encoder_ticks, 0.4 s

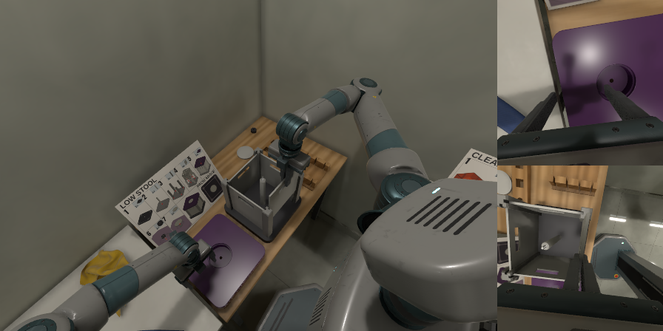R joints 81 64 -73 143 -85 99 -7, 387 -292 299, -1 0 -100, -100 8 1, 5. L joints 94 23 -126 113 -101 57 -92, 501 99 95, 0 0 -100, -8 -100 0, 109. Torso joints 756. Base. Camera 186 161 1018, 39 -48 -79, -81 -58 -5
2972,2773,1214,3671,1078,3170,1971,5,3120,2307,618,3334,900,2700,1000,109,756,0,0,2048

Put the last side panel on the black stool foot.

2846,2778,1142,3663,896,3096,1948,0,3121,2308,618,3335,902,2701,1000,109,756,0,0,2048
